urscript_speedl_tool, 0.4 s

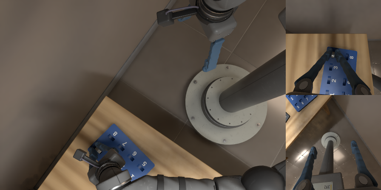R 126 586 244, 0 100 0, -39 0 92, 124. L -153 857 -15, -35 87 35, 70 0 71, 9. Camera 890, 0 98 19, 100 0 0

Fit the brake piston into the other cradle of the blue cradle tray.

speedl(in_tool([0.000, 0.000, 0.000, 0.00, 0.00, 0.00]), a=5) # right
rq_move(0) # right
speedl(in_tool([0.012, 0.008, -0.037, 0.00, 0.00, 0.00]), a=5) # left
rq_move(241) # left
